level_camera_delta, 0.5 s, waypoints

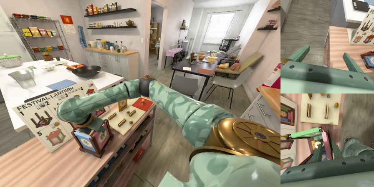R -206 413 303, 10 94 33, 95 0 -30, 30. L -539 278 -75, -47 74 48, 71 -1 71, 110. Base. Head -45 33. Camera 571, 0 54 84, 100 0 0

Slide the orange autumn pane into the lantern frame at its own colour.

R500471501500500500500 B500500500
